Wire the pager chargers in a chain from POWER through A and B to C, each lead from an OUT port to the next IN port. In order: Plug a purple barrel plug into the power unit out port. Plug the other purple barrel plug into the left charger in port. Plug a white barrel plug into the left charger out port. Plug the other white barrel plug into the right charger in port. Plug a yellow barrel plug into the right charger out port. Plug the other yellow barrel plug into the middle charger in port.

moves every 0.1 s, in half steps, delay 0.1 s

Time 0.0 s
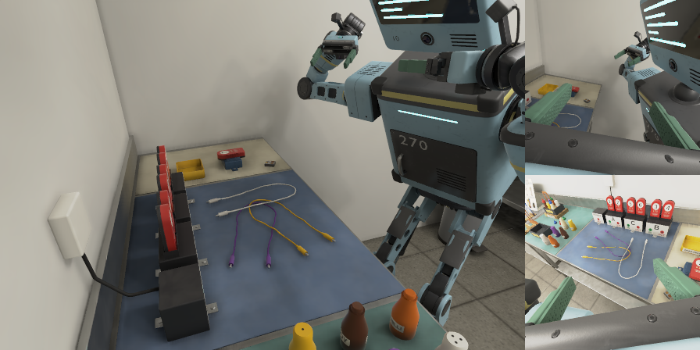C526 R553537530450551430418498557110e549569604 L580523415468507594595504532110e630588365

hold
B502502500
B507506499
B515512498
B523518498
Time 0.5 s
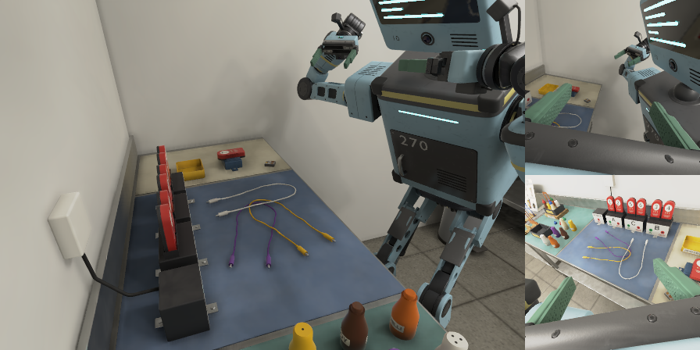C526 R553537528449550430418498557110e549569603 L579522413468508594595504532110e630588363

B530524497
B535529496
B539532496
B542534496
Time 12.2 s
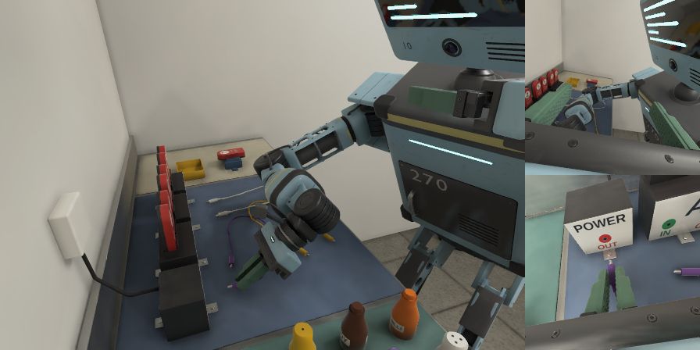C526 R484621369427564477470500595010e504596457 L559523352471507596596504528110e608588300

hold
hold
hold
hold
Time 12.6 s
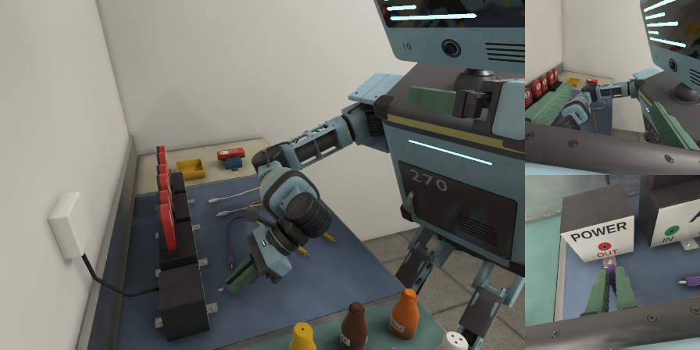C526 R481621369427564477470500595010e503594456 L559523352471507596596504528110e608588300

R500500500
R497500499
R485502492499500498500e495486497
R472504484501500496500e491472492
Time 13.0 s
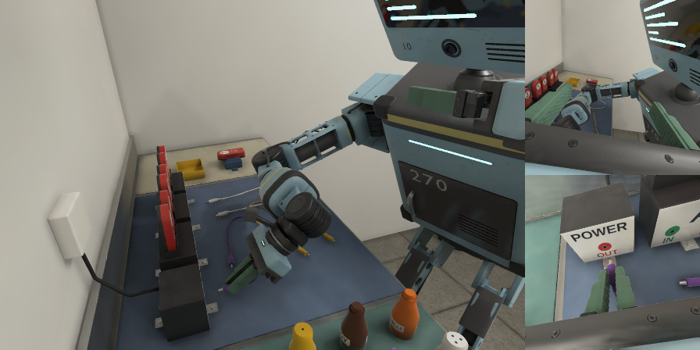C526 R480621368427564477470500595010e503594456 L559523352471507596596504528110e608588300

R468502485501500496500e491470492
R471500488e492476496
R474500491499498498500e495480497
R475500493e495482497
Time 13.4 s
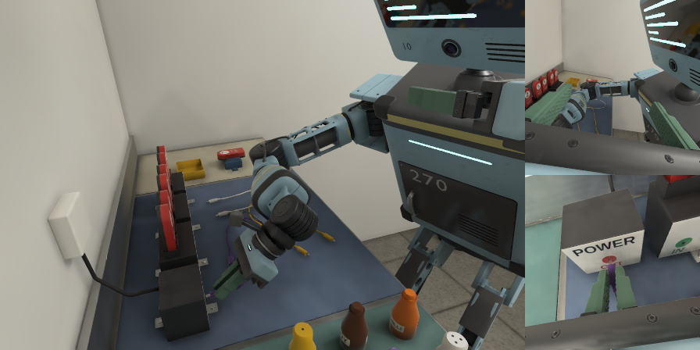C526 R474622365428566477470500595010e501588455 L559523352471507596596504528110e608588300

R473498494
R470498493
R471500494
hold
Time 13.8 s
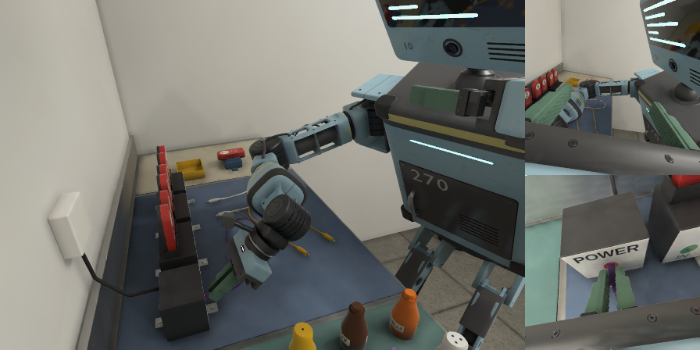C526 R472622364430568477469500595010e501586454 L560522352471507595596504528110e608588300

R478498496
hold
R480498496
R491500499499500503500
R500500500500500500500
R504500501
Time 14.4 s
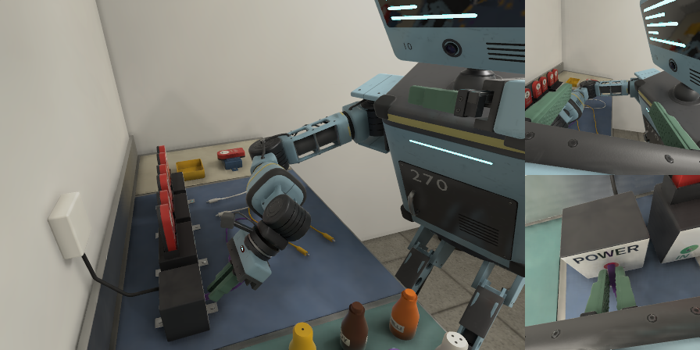C526 R472622364430568477469500595010e500586454 L560523352471507595596504529110e608588300

hold
hold
R503500501500500500522
hold
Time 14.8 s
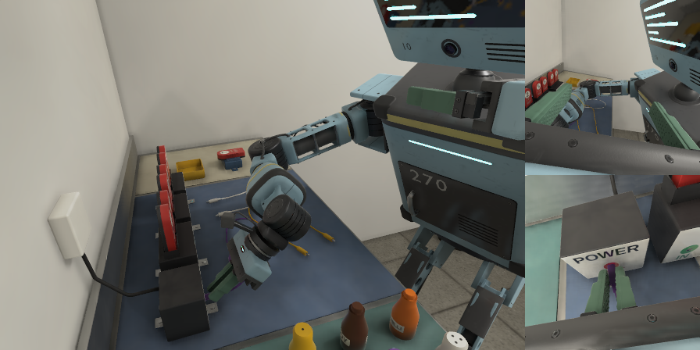C526 R472622364430568477469500595013e500586454 L559523352471507596596504528110e608588300

hold
hold
R502498499
R514482504
R524464511500496500500
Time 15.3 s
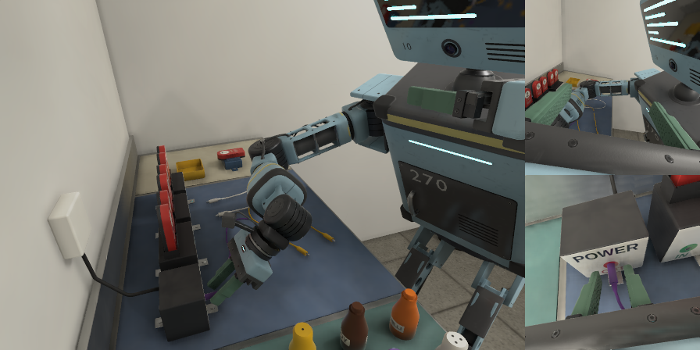C526 R473622364430568477469500595032e501586454 L559523352471507596596504528110e608588300

R526462530500482500500
R521470552500464500500
R510488570500448500500
R502504579498440501500e502480661
